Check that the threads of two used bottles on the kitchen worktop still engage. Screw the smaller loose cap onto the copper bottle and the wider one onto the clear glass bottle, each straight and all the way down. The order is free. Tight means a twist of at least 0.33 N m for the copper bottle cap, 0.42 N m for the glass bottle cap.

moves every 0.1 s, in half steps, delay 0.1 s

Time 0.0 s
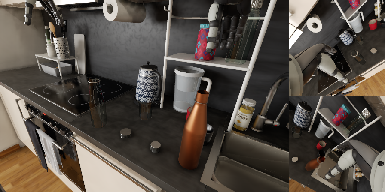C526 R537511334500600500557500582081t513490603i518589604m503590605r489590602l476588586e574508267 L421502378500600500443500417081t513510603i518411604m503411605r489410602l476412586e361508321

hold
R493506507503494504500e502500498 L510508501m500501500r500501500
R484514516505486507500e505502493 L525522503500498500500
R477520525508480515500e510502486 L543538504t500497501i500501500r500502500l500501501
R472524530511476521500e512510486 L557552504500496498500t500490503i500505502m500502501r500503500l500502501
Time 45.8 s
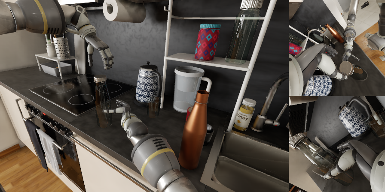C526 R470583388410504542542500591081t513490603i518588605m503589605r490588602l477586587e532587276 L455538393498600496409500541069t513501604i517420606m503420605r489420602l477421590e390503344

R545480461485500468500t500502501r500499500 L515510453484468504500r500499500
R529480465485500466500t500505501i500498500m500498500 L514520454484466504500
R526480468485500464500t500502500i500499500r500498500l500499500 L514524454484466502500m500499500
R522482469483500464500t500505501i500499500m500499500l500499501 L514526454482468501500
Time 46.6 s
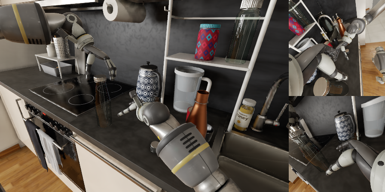C526 R483577374423553537543500590072t513499606i517583606m504585605r489585602l477585587e547581273 L461545373501596473400500497072t513503604i517418606m503419605r489418602l477418589e377508338

R524482470483500464500t500499499i500498500m500497500r500497500l500499500e544430522 L512528460479470497500t500501500i500499500m500499500r500499500l500498499
R529486474483498466500t500497498i500499499m500496500r500497500l500499501e541430520 L511528462477472495500
R535492475483498466500t500492498i500501499m500497500r500496500l500499501e531440516 L509526464477472493500m500499500r500499500
R535498477483498464500t500499499l500495502e520452513 L507524467477472491500
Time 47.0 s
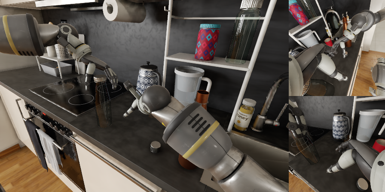C526 R490574367443577528543500590067t513500605i517579606m504580605r489581602l477584588e557565278 L464552363512590458404500472074t513504604i518417606m503418605r489417602l477418589e370517334

R538502480483498464500t500507500i500497500m500497500r500496500l500494503 L508522471476474489500t500501500i500499500m500499500r500499500
R538508480483498464500t500499500i500499500m500499500r500499500l499500500 L506520473474476488500
R540510482483498464500t500501500i500498500m500497500r500497500l500501500 L507520477474478488500m500499500r500499500l500498499
R540516482485498464500t500502500m500499500l500499500 L505520479474480486500m500499500
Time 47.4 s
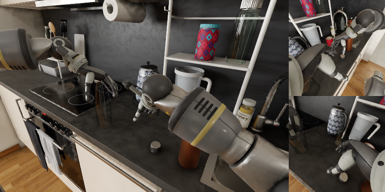C526 R499575362465592516542500591063t513501605i517576606m504578605r489578602l477579590e560556280 L466556356528579446411500454076t513505604i518416605m503417605r489416602l477418589e365526330

R540522484485498464500t501515500i500494500m500496500r500497500l500496501 L503520481473480484500t500501500i500499500m500499500r500499500
R540538484485498466500t500499500i500498500m500498500l500498501 L502520486473482484500m500499500
R536552485485498468500t500499499m500498500l500499501 L502518488475486483500m500499500r500499500
R527560488488498475500r500499500 L503514492479488483500
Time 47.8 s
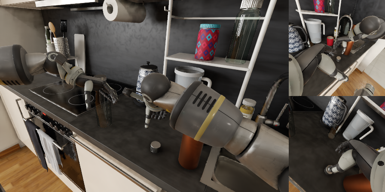C526 R508582358490599505541500591054t513507605i517573606m504574605r489575602l477577591e561552280 L467560352544563437418500442078t513506604i518415605m503416606r489415602l477416588e361534326

R517560493494498485500 L503510493484490486500
R508550497497500494500 L501508496488494490500e495506493
R504534499e495522495 L501506496491496493500
R500516500
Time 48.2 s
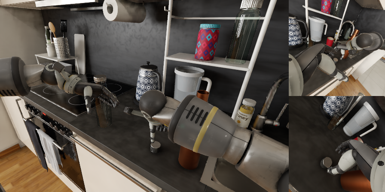C526 R512593356500600500540500592057t513505604i517574606m504574605r490574602l477576591e561554280 L468561351553552434422500437079t513506604i518415605m503415606r489415602l477416588e360537324

R498506498500500498500
hold
R500500500500500500500
Rt500502500i500499500m500498500r500498500l500498500
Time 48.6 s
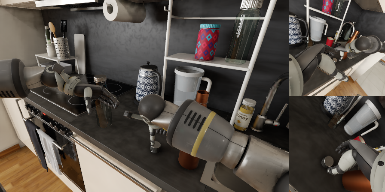C526 R512595356500600500540500592057t513504604i517574606m504574605r490574602l477576591e561556279 L468561351555550433423500437079t513506604i518415605m503415606r489415602l477416588e360537323

R502512500t500505500m500499500
R502526500t500511500i500496500m500498500r500497500l500497500
R502538500t500502500i500498500m500497500
R502542500t500505500i500498500m500498500r500497500l500498500
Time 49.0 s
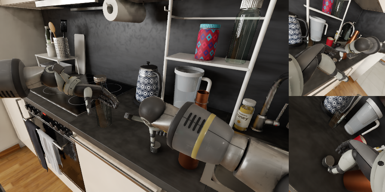C526 R512597356500600500540500592051t513509604i517572606m504573605r490572602l477573591e560557279 L468561351555550433423500437079t513506604i518415605m503415606r489415602l477416588e360537323

R500540500t500511499i500494500m500495500r500498500
R500532502t500499500i500499500m500498500l500499500
R500522500i500499500
R500514500
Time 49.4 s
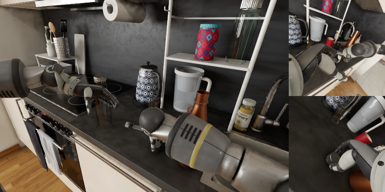C526 R512605356500600500540500591038t513517604i517567606m504569605r490570602l477571592e560561278 L468561351555550433423500437079t513506604i518415605m503415606r489415602l477416588e360537323

R500508500
hold
hold
Rt500502500i500498500m500498500r500498500l500498500
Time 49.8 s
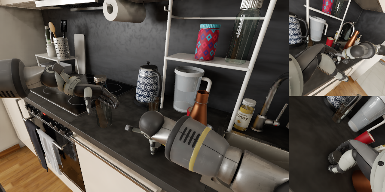C526 R512608356500600500540500592045t513510604i517568606m504569605r490569602l477571592e559562278 L468561351555550433423500437079t513506604i518415605m503415606r489415602l477416588e360537323

Rt500505500i500495500m500495500r500495500l500494500
Ri500492500m500491500r500492500
Rt500504500i500495500m500495500r500495500l499495500
Rt500504500i500494500m500495500r500495500l499495500
Rt500501500i500498500m499500500r500495500l500494500
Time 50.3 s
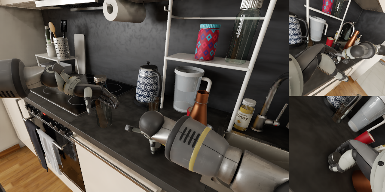C526 R512608356500600500540500592035t513514604i517562606m504562605r490563602l477565592e559562278 L468561351555550433423500437079t513506604i518415605m503415606r489415602l477416588e360537323

Rt501516497i500491498m500496499r500494500l500494500
Rt503531490i500483495m500492497
Rt504540483i499478492m500489496
Rt504537484r500499500
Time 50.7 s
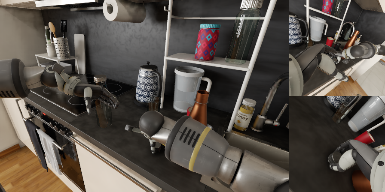C526 R512607356500600500540500592030t513518604i518561606m503561605r490557602l477558592e559562278 L468561351555550433423500437079t513506604i518415605m503415606r489415602l477416588e360537323

Rt504536485i499476492m501486496r500497500l500497500
Rt504532488i500476493m501487496
Rt503528490i500480494m501488496
R500496500i499479494
